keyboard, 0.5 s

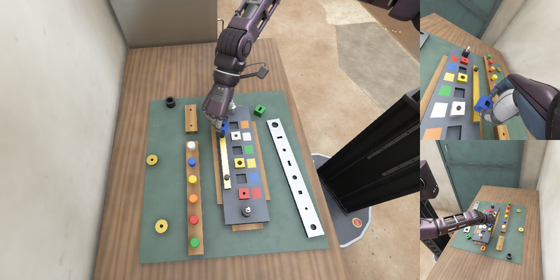R 16 506 307, 4 100 -9, -47 -6 -88, 12, tips 12 22 104, 13 56 105, 6 38 53, -8 34 48, -18 35 43. Base. Camera 599, -3 89 46, 100 3 0

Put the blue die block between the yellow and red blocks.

> d31 f6 s85 k3 q21 l1 x12 middle 0 0 -1 ring 0 1 -1 little 0 1 -2
